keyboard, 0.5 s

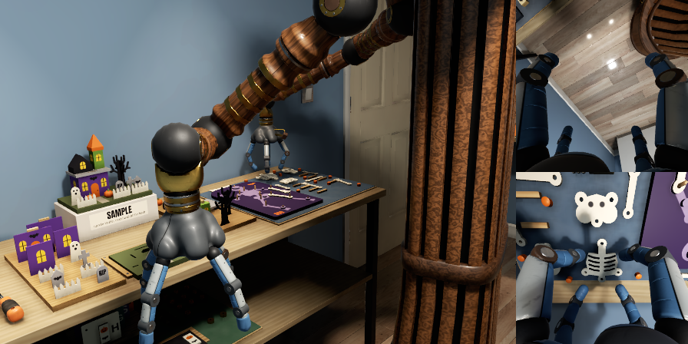R 21 493 1936, 0 100 -1, -100 0 4, 89, tips 0 -55 179, 55 0 179, 0 54 179, -55 0 179. L -135 432 730, 0 100 0, 53 0 85, 195, tips 0 110 179, 110 0 179, 0 -110 179, -110 0 179. Base. Camera 559, -1 26 97, 100 4 0

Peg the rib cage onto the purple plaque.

R> f2 w1
